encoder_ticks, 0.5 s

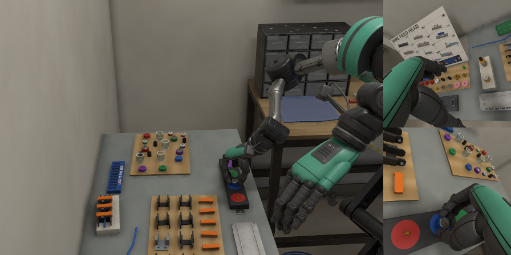R joints 34 61 -56 123 -157 102 -66, 401 -300 36, 1 0 -100, 47 -88 1, 17, tips 14 28 124, 23 61 125, 7 60 125, -10 43 56, -22 42 51. L joints 67 34 -32 101 42 -103 34, 564 191 322, 0 0 -100, -100 0 0, 96, tips 15 12 123, 21 -106 124, 4 -106 125, -13 -107 122, -28 -104 102. Torso joints 283. Base. Camera 1029 693 827, -39 -79 -47, -90 44 0
2431,2743,1416,3450,256,3211,1301,17,14,28,124,23,61,125,7,60,125,-10,43,56,-22,42,51,2805,2434,1681,3198,2527,876,2433,96,15,12,123,21,-106,124,4,-106,125,-13,-107,122,-28,-104,102,283,0,0,2048

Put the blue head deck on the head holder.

2515,2686,1363,3386,341,3326,1480,2,20,45,119,22,50,122,6,52,122,-10,42,56,-22,42,51,2804,2435,1682,3198,2528,876,2433,96,15,12,123,21,-106,124,4,-106,125,-13,-107,122,-28,-104,102,282,0,0,2048
